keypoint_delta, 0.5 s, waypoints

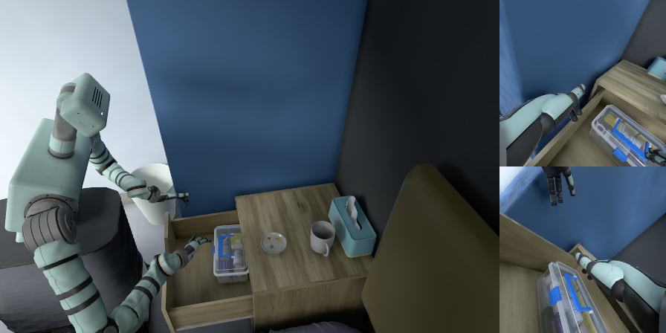R -231 1087 755, 25 91 33, 57 -42 71, 8, tips 58 74 73, 25 92 100, 5 98 107. L -308 1007 908, 64 57 -51, -43 -28 -86, 0, tips 55 -80 67, 20 -68 88, 4 -71 93. Base. Camera 1546, -2 65 76, 100 3 0

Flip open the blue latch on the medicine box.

R600535508454500516435495534t499501500i500500500m500500500 L508517494500497496498500496t500499500i500500501m500500500 B500500500
